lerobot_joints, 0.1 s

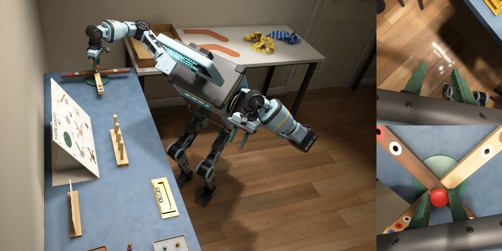R joints 86 115 -41 99 108 -98 -124, 313 -632 101, -1 0 -100, 90 44 -1, 31. L joints 156 77 -70 130 110 -110 56, 385 349 192, 34 0 -94, 0 -100 0, 44. Torso joints 226. Base. Camera 1388 703 1147, -65 -39 -65, -60 79 12
{"right_j1.pos": 86.4, "right_j2.pos": 115.3, "right_j3.pos": -41.1, "right_j4.pos": 99.0, "right_j5.pos": 107.9, "right_j6.pos": -97.7, "right_j7.pos": -123.9, "right_grip.pos": 28, "left_j1.pos": 155.9, "left_j2.pos": 77.1, "left_j3.pos": -70.3, "left_j4.pos": 129.6, "left_j5.pos": 109.7, "left_j6.pos": -109.8, "left_j7.pos": 55.9, "left_grip.pos": 40, "t1.pos": 226.1, "forward.pos": 0.0, "left.pos": 0.0, "turn_left.pos": 0.0}

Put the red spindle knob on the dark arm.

{"right_j1.pos": 86.1, "right_j2.pos": 114.7, "right_j3.pos": -41.8, "right_j4.pos": 98.1, "right_j5.pos": 107.2, "right_j6.pos": -96.9, "right_j7.pos": -124.6, "right_grip.pos": 19, "left_j1.pos": 155.9, "left_j2.pos": 77.1, "left_j3.pos": -70.3, "left_j4.pos": 129.6, "left_j5.pos": 109.7, "left_j6.pos": -109.8, "left_j7.pos": 55.9, "left_grip.pos": 40, "t1.pos": 226.1, "forward.pos": 0.2, "left.pos": 0.1, "turn_left.pos": 0.0}
